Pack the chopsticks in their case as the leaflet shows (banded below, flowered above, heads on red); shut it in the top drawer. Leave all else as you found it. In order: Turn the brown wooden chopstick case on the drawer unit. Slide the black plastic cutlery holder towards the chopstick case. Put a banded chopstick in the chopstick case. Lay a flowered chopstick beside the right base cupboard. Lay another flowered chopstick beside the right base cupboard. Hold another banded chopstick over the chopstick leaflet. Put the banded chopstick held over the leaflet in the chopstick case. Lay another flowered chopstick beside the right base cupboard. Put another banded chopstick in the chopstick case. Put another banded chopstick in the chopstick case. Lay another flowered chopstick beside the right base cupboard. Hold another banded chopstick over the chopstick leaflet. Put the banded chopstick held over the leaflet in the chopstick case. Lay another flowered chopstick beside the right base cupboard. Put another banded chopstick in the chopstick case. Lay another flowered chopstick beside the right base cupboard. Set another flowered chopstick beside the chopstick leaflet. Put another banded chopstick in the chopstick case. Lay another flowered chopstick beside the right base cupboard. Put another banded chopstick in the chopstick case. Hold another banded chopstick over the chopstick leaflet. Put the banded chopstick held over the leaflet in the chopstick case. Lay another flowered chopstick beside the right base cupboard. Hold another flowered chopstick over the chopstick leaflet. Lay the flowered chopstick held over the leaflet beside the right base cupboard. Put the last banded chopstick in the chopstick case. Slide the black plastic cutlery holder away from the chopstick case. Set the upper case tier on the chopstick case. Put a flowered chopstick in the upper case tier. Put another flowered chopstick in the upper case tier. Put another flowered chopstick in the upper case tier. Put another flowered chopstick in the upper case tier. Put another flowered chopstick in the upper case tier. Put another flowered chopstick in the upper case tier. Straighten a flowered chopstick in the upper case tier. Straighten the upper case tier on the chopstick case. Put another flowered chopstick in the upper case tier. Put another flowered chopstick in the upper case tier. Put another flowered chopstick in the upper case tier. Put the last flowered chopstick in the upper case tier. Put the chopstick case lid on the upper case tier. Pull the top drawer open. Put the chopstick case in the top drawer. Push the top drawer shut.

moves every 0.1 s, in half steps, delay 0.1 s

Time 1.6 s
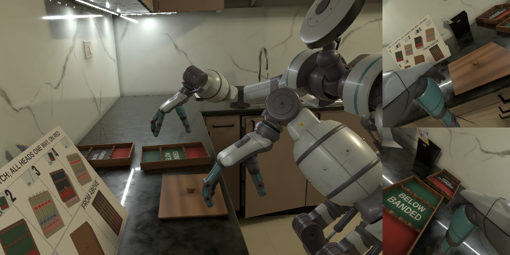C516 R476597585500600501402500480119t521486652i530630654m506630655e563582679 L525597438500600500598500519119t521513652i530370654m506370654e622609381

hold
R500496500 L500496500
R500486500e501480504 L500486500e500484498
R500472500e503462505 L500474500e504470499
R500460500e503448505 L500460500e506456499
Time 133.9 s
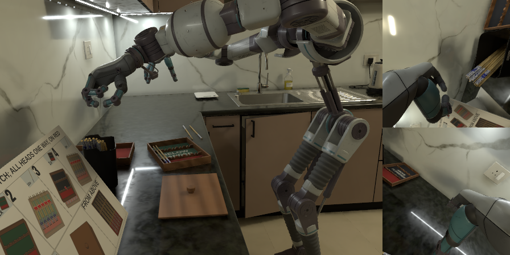C516 R460553674500600501402500482119t521486652i530630654m506630655e551531768 L434542470488567427599508491002t524458633i527426635m509445593e572480467

L495490471504496517500
L496490481503496514500
L498496489502498508500
L498498492501498506500
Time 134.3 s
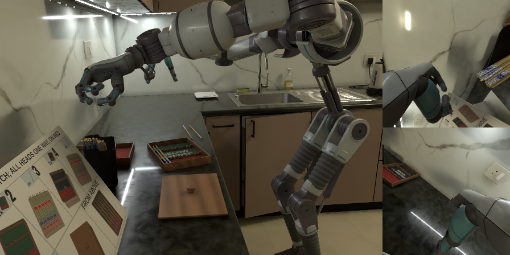C516 R460553674500600501402500482119t521486652i530630654m506630655e551531768 L433539464482568429597522496002t524458633i527426635m509445593e575482465

hold
hold
hold
L490520522500494493500
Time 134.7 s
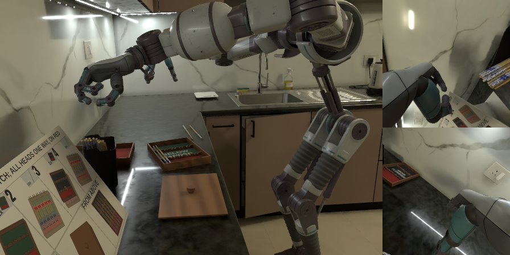C516 R460553674500600501402500482119t521486652i530630654m506630655e551531768 L433539463481568429597524497002t524458633i527426635m509445593e576483464

L479542544503486485500
L469556559503482481500e411498559
L469554559503480481500
L475544550504482483500
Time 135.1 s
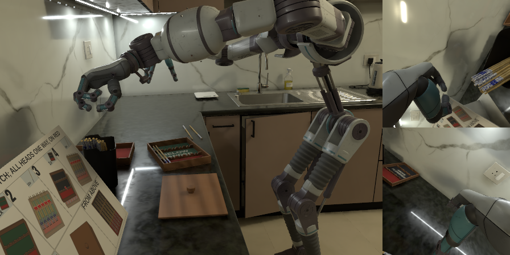C516 R460553674500600501402500482119t521486652i530630654m506630655e551531768 L430546469492570429599516505002t524458633i527426635m509445593e566483471

L485538538504486486500
L488522526501490491500
L492518519502494494500
L494512513500496496500
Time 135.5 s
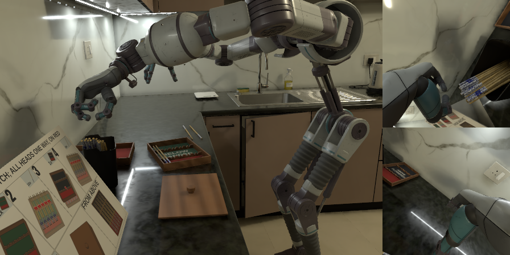C516 R460553674500600501402501482119t521486652i530630654m506630655e551531768 L426554478507572431599506516002t524458633i527426635m509445593e553485481

L496506507
hold
L500502500
hold
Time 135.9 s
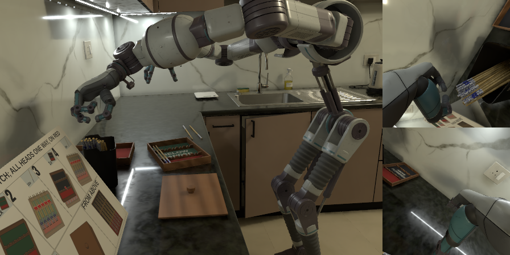C516 R460553674500600501402501482119t521486652i530630654m506630655e551531768 L425556480509572431598504518002t524458633i527426635m509445593e551486483

hold
L508510503498510511500t500499500i500501500
L515518507497518519500e542504461
L523526508495524526500t500497499i500503499m500501497
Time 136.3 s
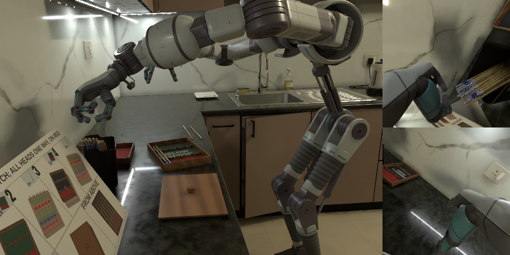C516 R460553674500600501402500482119t521486652i530630654m506630655e551531768 L425556480506571430599507515002t524458633i527426635m509445593e552486481

L521522509494526527500t500498500i500502500m500501500
L522528507495526526500t500499500
L519526508495526526500m500500502
L518526509494526527500i500501500
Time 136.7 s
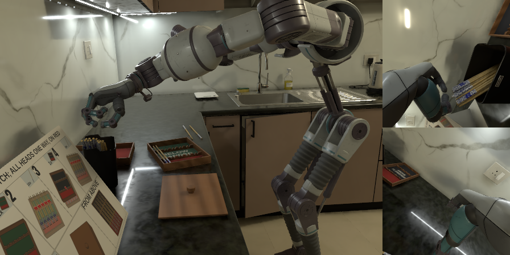C516 R460553674500600501402500482119t521486652i530630654m506630655e551531768 L429561482481568429597525498000t524456632i527428635m509446592e563490472

L518526509496526528500t500500501i500499500e549538465
L519528508496526528500e546538470
L520528506494526527500i500499500
L518528505494526527500
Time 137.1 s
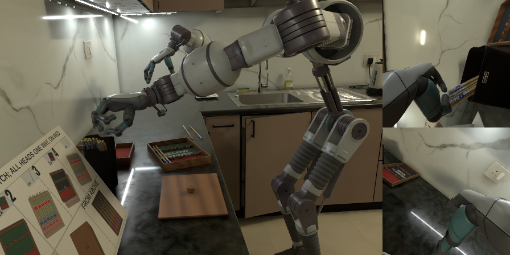C516 R460553674500600501402500482119t521486652i530630654m506630655e551531768 L431566484456559432588542480000t524456633i527428635m509446593e573497465

L518528505494524527500
L517528506494526527500
L516528505494526527500
L512526500495522523500
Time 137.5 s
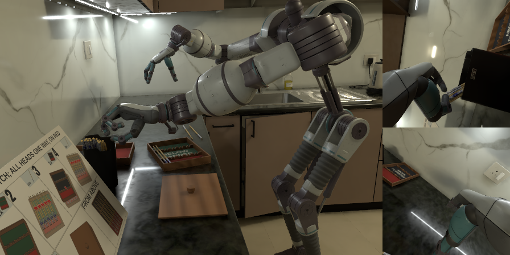C516 R460553674500600501402500482119t521486652i530630654m506630655e551531768 L434570486435547440574556464000t524456633i527427635m509446593e581507460

L505524496497518519500
L494518491e499516502
L484516487e490506505
L478510486e486504507
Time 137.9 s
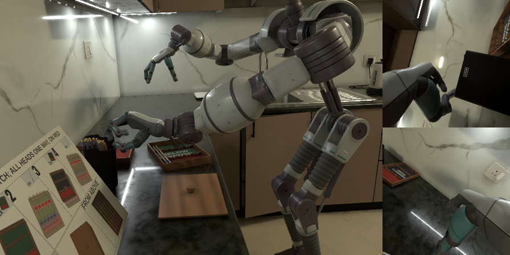C516 R460553674500600501402500482119t521486652i530630654m506630655e551531768 L435575485423537447562564455000t524456633i527427635m509446593e584513459

L481512485e488506507
L490508489e492504505
hold
hold
